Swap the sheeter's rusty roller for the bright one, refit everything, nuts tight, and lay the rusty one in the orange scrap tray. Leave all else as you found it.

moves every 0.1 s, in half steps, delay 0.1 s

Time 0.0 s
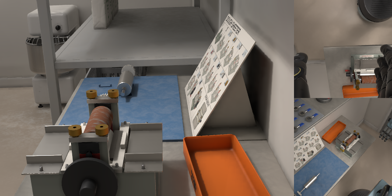C520 R395534413499600500513500599152t500408676i530590678m500590678r470590678e335414498

hold
Ri500503499r500503499
Ri500513494r500513494
Ri500520490r500520490
Ri500528482r500528482
Ri500522485r500522485
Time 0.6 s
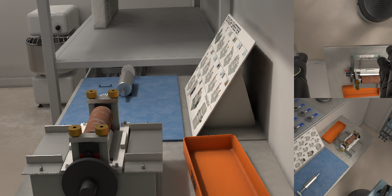C520 R395534413499600500513500599152t500408676i530605672m500590678r470605672e335414498

Ri500515489r500515489
Ri500508494r500508494
hold
hold
R506502501500506500500t500504500m500497500
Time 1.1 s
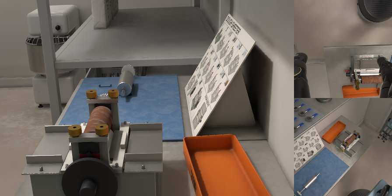C520 R395534413499600500513500599152t500407676i530624657m500590678r470624657e335414498

R514504504500514500500t500507500m500493500
R528510506500524500500t500510500m500490500
R540514509500536500500t500511500m500489500
R554520510500552500500t500510499m500490499
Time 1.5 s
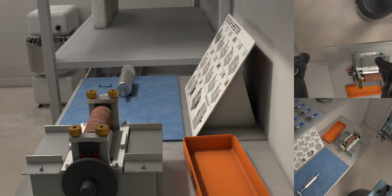C520 R398535414499600500523500597146t500414676i530624658m500583679r470624658e337414497

R567524513500564500500t500508499m500489499
R574526515500570500500t500507499m500489499
R575526517502572499500t500506500m500489500
R574526515502572499500t500507500m500489500
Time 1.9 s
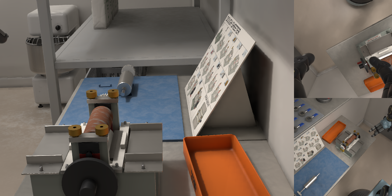C520 R411540417499600500562500579121t500425676i530624658m500569678r470624658e345417494

R574526515500572500500t500507500m500489500
R578528517500572500500t500508500m500489500
R581528517499574498500t500509500m500488500
R581528517499576498500t500509500m500488500
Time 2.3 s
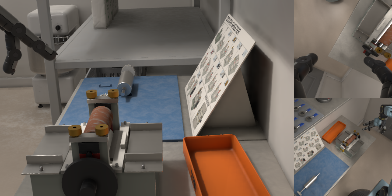C520 R427546420499600501593500536101t500432676i530624658m500557678r470624658e356421492

R581528517500576500500t500509500m500488500
R581530517500576500500t500509500m500488500
R581530517500576500500t500509500m500488500
R581528517499578498500t500509500m500488500
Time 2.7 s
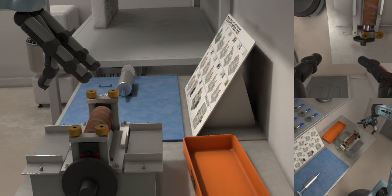C520 R444552424499600501598501480078t500441676i530624658m500543678r470624658e370426492

R581528517499578498500t500509500m500488500
R575528517499572498500t500510500m500495500
R565524514500560500500t500512500m500496500
R547518511500546500500t500512500m500497500
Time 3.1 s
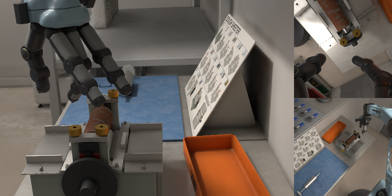C520 R460558427500600500572500431055t500451676i530624658m500530678r470624658e384432494

R535512508499534498500t500512500e524514501
R521506504499520498500t500512500
Rt500502500m500498500
Rt500512497i500499501m500480494r500499501
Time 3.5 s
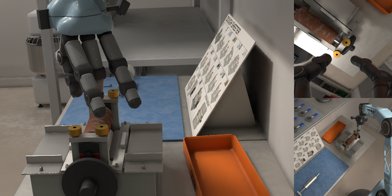C520 R468561429500600500551500414040t500464676i530624658m500527678r470624658e391436494

Rt500502500i500501499m500500501r500501499
Rt500503500m500501501
R501502502500514500500t500501501m500510503
R503502500500534500500i500502498r500502498
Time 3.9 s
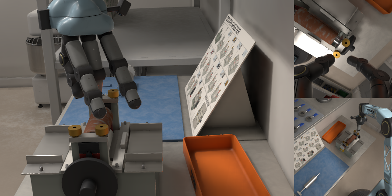C520 R469561429500600500551500414029t500469675i530623658m500522677r470623658e391436494

R504504502500552500500
R506506501502566499500
R507508502502580499500
R507508502501590502500
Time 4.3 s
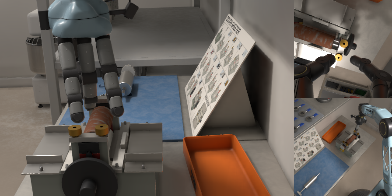C520 R469562429500600500519500402032t500471676i530623659m500526678r470623659e394437497

R508506504501596502500
R510508502500596500500
R508508501500596500500
R508510501500596500500
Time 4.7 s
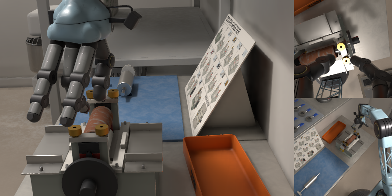C520 R471564430500600500452500412032t500471676i530623659m500526678r470623659e400439503

R508508501500594500500
R507510502501594502500
R507510502501596502500
R507510502501596502500
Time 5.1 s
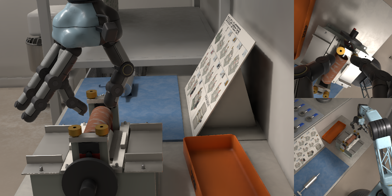C520 R472565430500600500407500464032t500471676i530623659m500526678r470623659e407442508

R504510502500594500500
R503512500500594500500
R504512502501594502500
R504510502501586502500
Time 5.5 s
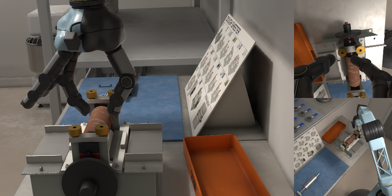C520 R474567430501600500406501534032t500471676i530623659m500526678r470623659e413446514

R503508500500576500500
R499508498500560500500e528524526
R499508498501544502500e541540539
R501506502501530502500e548548546
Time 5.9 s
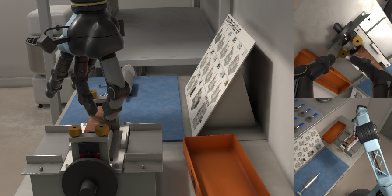C520 R474569430501600500439500579032t500471676i530623659m500526678r470623659e419451520

R501502502500514500500
hold
hold
hold
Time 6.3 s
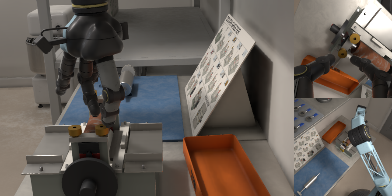C520 R474570430501600500450500587032t500471676i530623659m500526678r470623659e425457525

R501508502
R500516500
R499526498
R499528498
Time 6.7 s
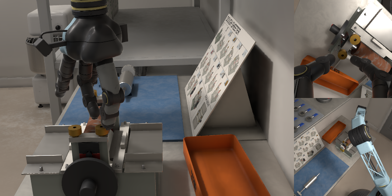C520 R474571430500600500450500586032t500471676i530623659m500526678r470623659e426458525

R499520498
R500512500t500502500i500502498m500498500r500502498
Rt500505500m500495500
hold
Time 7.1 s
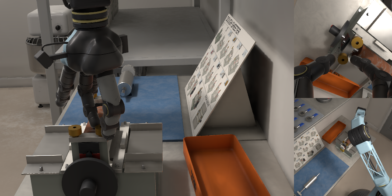C520 R474576430500600500450500586031t500471676i530623659m500526678r470623659e427460524

Rt500505500m500495500
Rt500505500m500495500
Rt500505500m500495500
Rt500503499m500494498
Rt500510496i500499500m500484493r500499500
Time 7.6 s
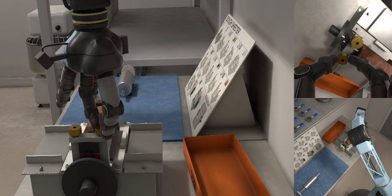C520 R474576430500600500450500586020t500477676i530622660m500521679r470622660e427460524

Rt500517493i500496504m500474488r500496504
Rt500518492i500493506m500472487r500493506
R500498500500494500500t500519492i500493505m500472487r500493505
R500498500498462501500i500493505m500472487r500493505
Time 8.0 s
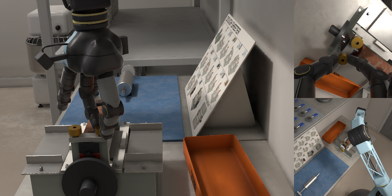C520 R474576430500600500449500586017t500478675i530616664m500519678r470616664e427460524

R500498500497428500500i500493505r500493505e486484486
R500498500499410498500i500493505r500493505
R500496500499406498500
R500496500499406498500i500497502r500497502
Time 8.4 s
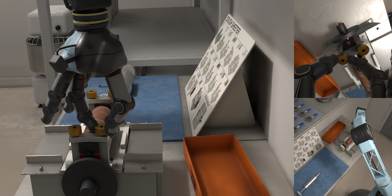C520 R474576430500600500413500550017t500478675i530608670m500519678r470608670e424457521

R500496500499406498500t500518493i500501499r500501499
R500496500500408500500
R500496500499408498500i500501499r500501499
R500496500499406498500i500497501r500497501
